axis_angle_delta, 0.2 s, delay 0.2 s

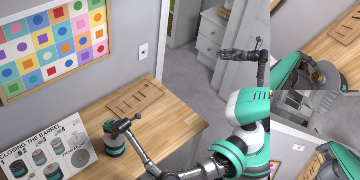R 449 -291 315, 50 86 -1, 79 -47 -39, 96, tips 15 -12 123, 21 106 124, 4 106 125, -13 107 122, -28 104 102. L 584 476 148, 1 -1 -100, -99 16 -1, 16, tips 7 -25 124, 22 -68 125, 7 -45 69, -10 -41 62, -21 -41 56. Base. Camera -102 1040 1394, 48 -50 -72, -71 -70 1

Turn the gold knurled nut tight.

right position: 0.0 0.0 0.0
left position: 0.0 0.0 0.0; gripper: 0.0; thumb: 0.9 -1.6 -0.4; index: -0.5 1.6 -0.4; middle: 0.0 0.0 -0.1; ring: 0.0 0.0 0.0; little: 0.0 0.0 0.0
base: 0.0 0.0 0.0
